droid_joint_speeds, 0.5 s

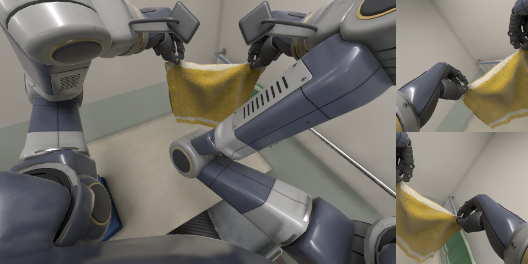R joints -56 84 21 119 -54 -114 -31, 433 -74 1468, 46 12 -88, 88 11 47, 0, tips 19 44 122, 23 59 126, 4 56 124, -12 53 122, -27 55 109. L joints 34 100 -35 122 59 -113 62, 427 115 1468, 47 -9 -88, -88 6 -47, 0, tips 19 -43 123, 25 -56 126, 4 -52 124, -13 -49 122, -28 -50 109. Torso joints 774. Base. Head 9 54. Camera 106 12 1625, 57 9 -81, 15 -99 0

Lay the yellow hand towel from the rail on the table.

[0.01, 0.00, 0.00, -0.01, 0.00, 0.00, 0.01, 1.00, 0.000, 0.000, 0.000, 0.000, 0.000, 0.000, 0.000, 0.000, 0.000, 0.000, 0.000, 0.000, 0.000, 0.000, 0.000, 0.00, 0.00, 0.00, -0.01, 0.00, 0.00, -0.01, 1.00, 0.000, 0.000, 0.000, 0.000, 0.000, 0.000, 0.000, 0.000, 0.000, 0.000, 0.000, 0.000, 0.000, 0.000, 0.000, -0.068, 0.000, 0.000, -0.002, 0.00, 0.00]
